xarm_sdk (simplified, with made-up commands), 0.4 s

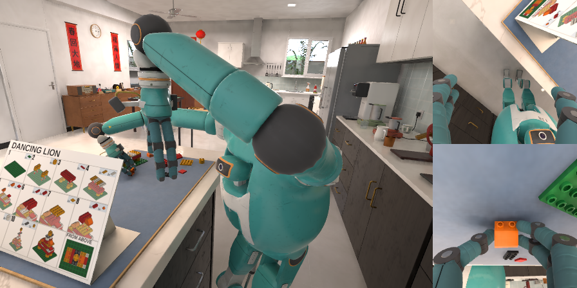R 429 -458 34, -51 21 -83, -41 -91 2, 26, tips 0 -21 145, 12 24 146, -12 22 147. L 415 147 321, 0 0 -100, 0 -100 0, 126, tips 0 75 145, 12 -74 147, -12 -74 147. Base. Camera 506 597 502, -43 -85 -31, -90 44 4
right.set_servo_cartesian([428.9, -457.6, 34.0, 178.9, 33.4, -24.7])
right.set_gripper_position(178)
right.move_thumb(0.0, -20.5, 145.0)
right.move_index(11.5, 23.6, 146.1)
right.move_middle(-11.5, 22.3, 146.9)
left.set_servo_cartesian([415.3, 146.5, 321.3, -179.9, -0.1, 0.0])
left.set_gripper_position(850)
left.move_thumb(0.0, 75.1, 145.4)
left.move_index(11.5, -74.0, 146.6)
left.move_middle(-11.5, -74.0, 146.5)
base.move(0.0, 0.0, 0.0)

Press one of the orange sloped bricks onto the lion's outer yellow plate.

right.set_servo_cartesian([427.0, -456.1, 42.8, 179.4, 20.3, -24.4])
right.set_gripper_position(78)
right.move_thumb(0.0, -13.3, 143.0)
right.move_index(11.5, 18.8, 144.9)
right.move_middle(-11.5, 12.5, 143.9)
left.set_servo_cartesian([414.6, 146.5, 321.7, -179.9, -0.2, 0.0])
base.move(0.1, 0.1, 0.0)
